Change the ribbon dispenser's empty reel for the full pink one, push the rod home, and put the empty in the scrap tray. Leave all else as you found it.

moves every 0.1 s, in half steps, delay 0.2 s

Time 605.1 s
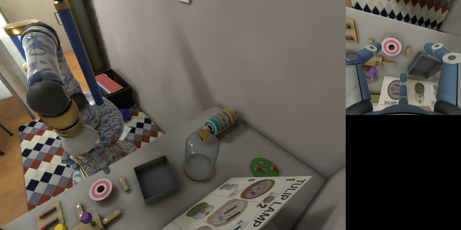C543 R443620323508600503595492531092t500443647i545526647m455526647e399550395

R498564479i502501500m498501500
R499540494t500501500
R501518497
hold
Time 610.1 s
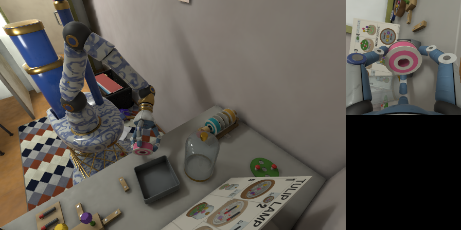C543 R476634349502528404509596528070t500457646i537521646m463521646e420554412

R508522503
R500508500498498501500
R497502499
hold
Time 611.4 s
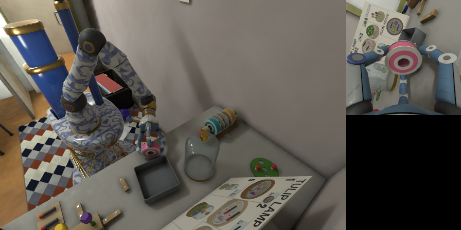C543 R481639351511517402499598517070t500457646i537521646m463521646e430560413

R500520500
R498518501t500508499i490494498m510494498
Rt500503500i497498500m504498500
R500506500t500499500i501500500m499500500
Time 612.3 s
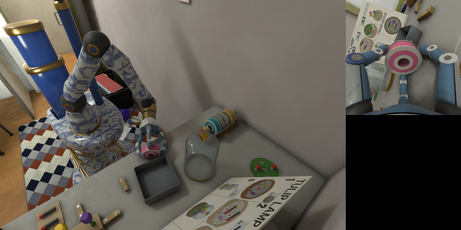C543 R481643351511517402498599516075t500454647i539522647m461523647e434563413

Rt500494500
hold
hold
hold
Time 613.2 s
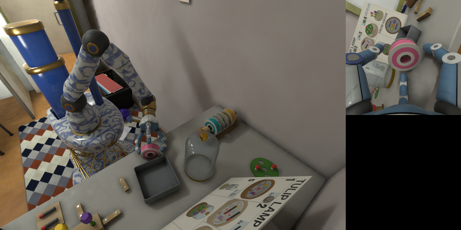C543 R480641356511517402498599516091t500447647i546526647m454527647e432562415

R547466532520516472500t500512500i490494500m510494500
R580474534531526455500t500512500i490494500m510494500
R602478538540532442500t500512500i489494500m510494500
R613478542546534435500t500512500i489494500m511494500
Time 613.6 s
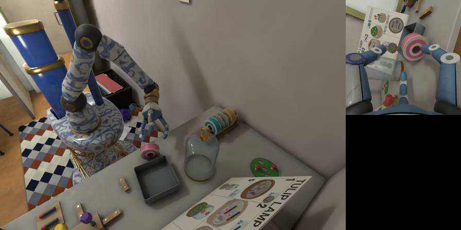C543 R484632365507523403510597523077t500454647i541523647m459523647e427558417

R613478542549534433500t500501500i498499500m502499500
R612480540548534431500t500505498i494496498m507496498
R608482537546532435500t500503500i497499500m503499500
R590492524538526445500t500504500i496498500m504498500
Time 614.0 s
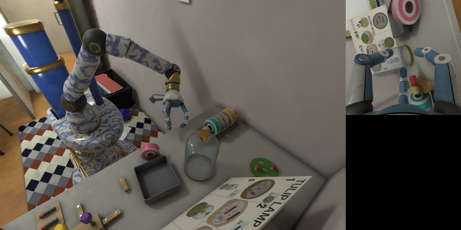C543 R507628374500551414557571542052t500467647i530517647m470517647e433562416

R568506506529520459500t500501500i498499500m502499500
R542522490517510476500t500506498i492495497m508495497
R521528480507504487500t500501500i498499500m502499500
R507520483t500504499i495497498m505497498
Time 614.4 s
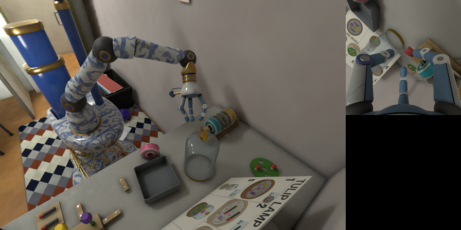C543 R526627380508571430586530541044t500470646i526515646m474515646e441569414

Rt500498502i503502502m497502502
Rt500498501
R500502500
R501504497
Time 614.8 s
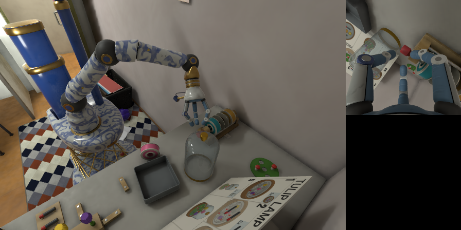C543 R529630377511573432588524540036t500474646i522513645m478513645e442570413

R500516487
R498528474
R499532471
R500530473
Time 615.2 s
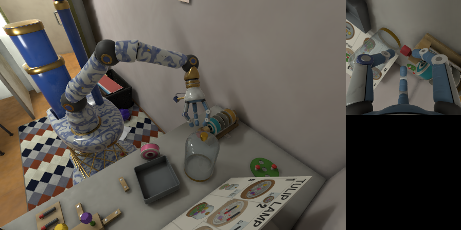C543 R529631376511573432588524540042t500471647i525515647m475515647e443570412

R503526479
R504524480
R503518487
Ri500505500
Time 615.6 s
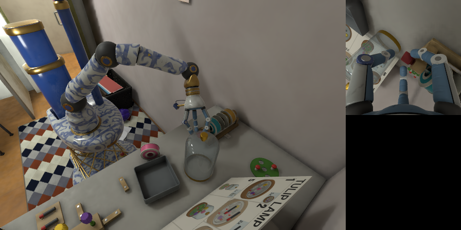C543 R529637371511573432588524540040t500471647i524511646m475515647e443571410

R501502497499500498500
Rt500503500i496502500m503498500
Rt500508500i491499500m508495500
Rt500512500i488497500m511493500
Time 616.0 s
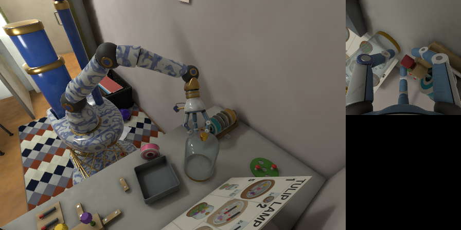C543 R529639369511573433588524541042t500471647i527512646m475515647e444572409

Rt500511500i488496500m510494500
Rt500505500i493500500m500500499
Ri497502499m505498498
Rt500503498i491499496m510495495
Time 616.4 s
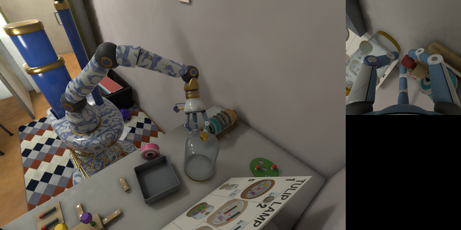C543 R529639369512573432588524541024t500483647i520508647m481510648e444572409

Rt500509495i485495492m518491492
Rt500514493i478491489m524488487
Rt500511494i478492488m524488486
hold
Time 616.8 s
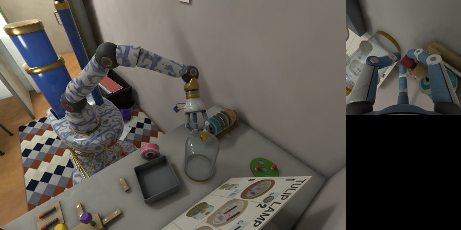C543 R529639369512573432588524541018t500488644i519506646m482508647e444572409

Rt500508496
hold
Ri478494489
hold
R497500499
R487502493
R476502483m524490487
R462502472
R452504466t500507496
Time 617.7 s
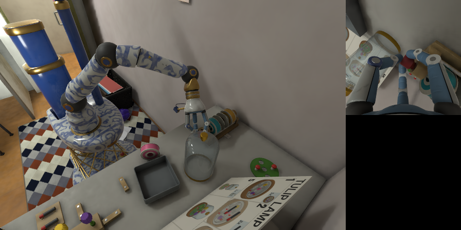C543 R529639368512573432588524541015t500491643i518505646m483507647e443571409

R444506459m524490486
R436508454
R432508449
R432506449t500506496m524490487
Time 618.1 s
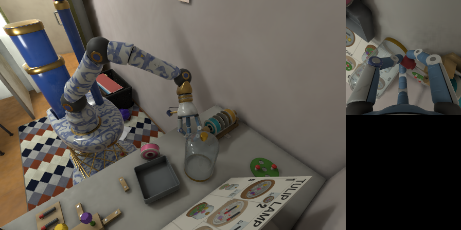C543 R520639362512573432588523541015t500491643i518506646m483508647e436565407

R439506454
R451506464
R470506477
Rm525491486
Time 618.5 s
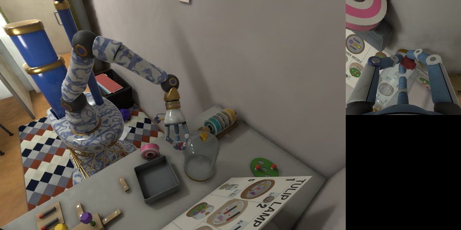C543 R507640353512573432588523541015t500491643i518506646m483507647e427559405

hold
R497502499
Rt500505497i483494492m519493490
Rt500502499i494498498m507498497
R500504500t500499500i500501500m499500500
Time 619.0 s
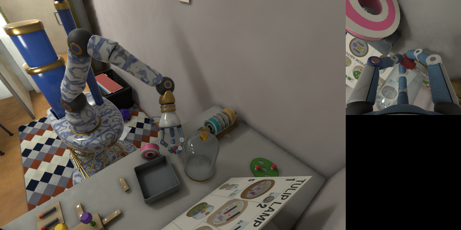C543 R504640350512573432588524541015t500491643i518506646m483507647e425558405

Rt500499500i501501500m499501500
Rt500498500i501501500m499501500
Rt500498500i501501500m499501500
Rt500493501i504503500m496503500
Rt500487502i508508500m494506499
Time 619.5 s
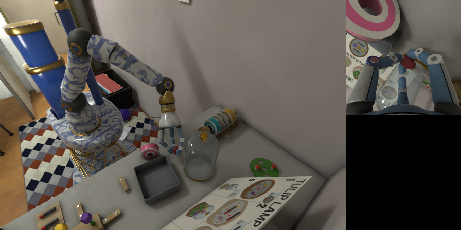C543 R504641350511573432588524540020t500488644i520507646m480508647e425558405

Rt500487502i506508500
Rt500491501i503505500
Rt500495501i499501500
Rm500501500
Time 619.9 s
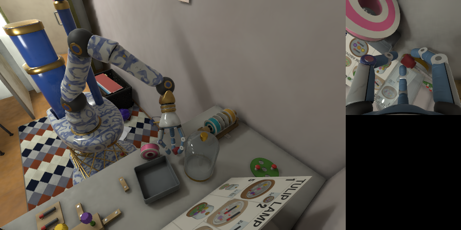C543 R504640350511573432588524540038t500476645i526513646m476513647e425558405

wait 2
R500504500
hold
R501502502
R499488516
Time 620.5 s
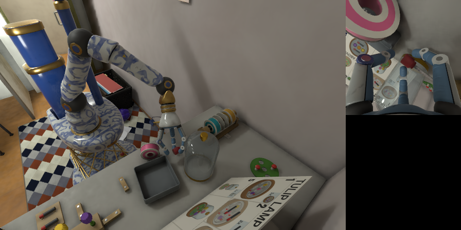C543 R504641350511573432588524540042t500472646i525514646m475515646e425558405

R499472530501496502500
R505462540501492502500
R514460546500486504500t500497500i502502500m498501500
R535458556497472508500
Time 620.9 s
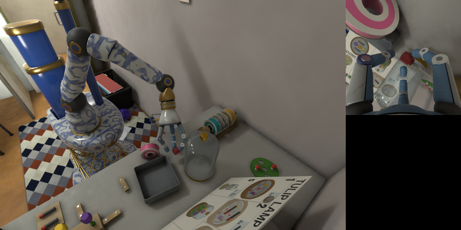C543 R504638353512573432588524541042t500472646i525514646m475515646e424557406

R555456564497458513500
R572458571498446514500
R580462574497440517500
R584470574497436517500
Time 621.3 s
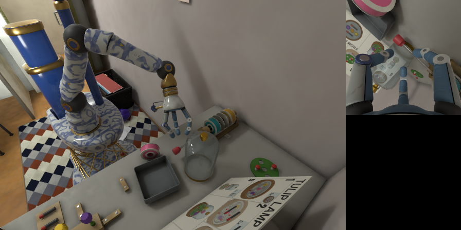C543 R511628364521573435577529557046t500469646i527516646m473516646e421555408

R587478575497436517500
R588488577496434515500
R587498575496434515500
R577508560498444514500
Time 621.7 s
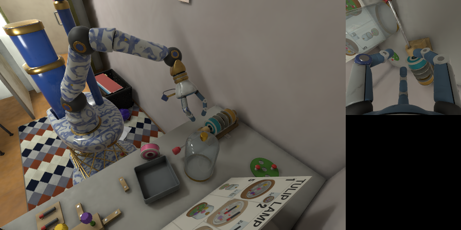C543 R529621381538576447540538583047t500469646i527516646m473516646e426558408

R565516541498456510500
R547526517498472505500
R529530499499486503500
R514522493
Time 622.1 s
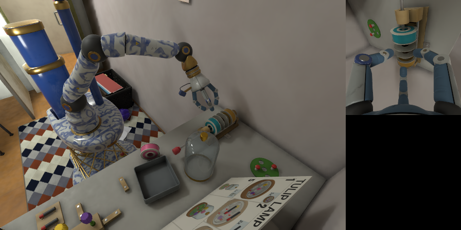C543 R545622394547580463500542591047t500469646i527516646m473516646e435564406

R504510496
hold
hold
R504516494
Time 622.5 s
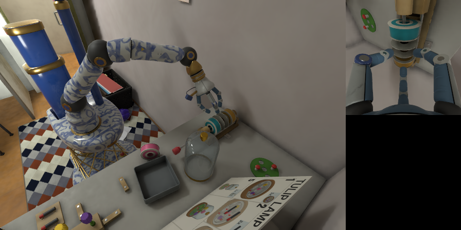C543 R549626394548581466494542591047t500469646i527516646m473516646e439568405

R507530487
R508534485
R507528487
R507524487
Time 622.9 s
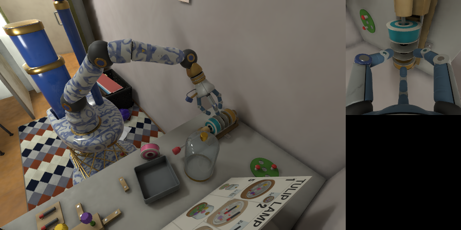C543 R550629393548581466494542591047t500469646i527516646m473516646e440568404

R508522489
R505514493
hold
hold
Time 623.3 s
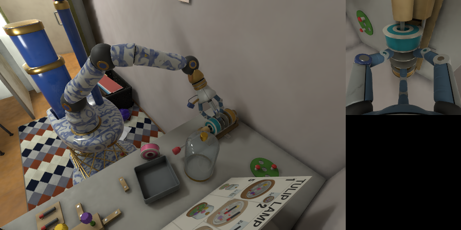C543 R552634390548581466494542591047t500469646i527516646m473516646e441570403

Rt500502500i498499500m502499500
Rt500508500i493496500m507496500
Rt500504500i498499500m502499500
Rt500503499i495497498m505497498
Rt500505497i492495496m509495496
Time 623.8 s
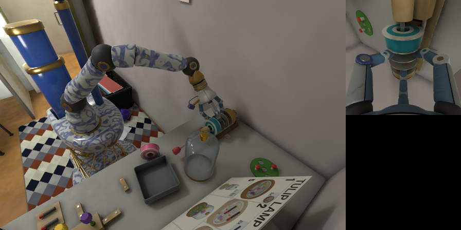C543 R552634390549581466494542591042t500471646i525515646m475515647e442571403

Rt500507497i490495496m511494496
Ri492497498
Rt500506498m511493496
Rm511492496
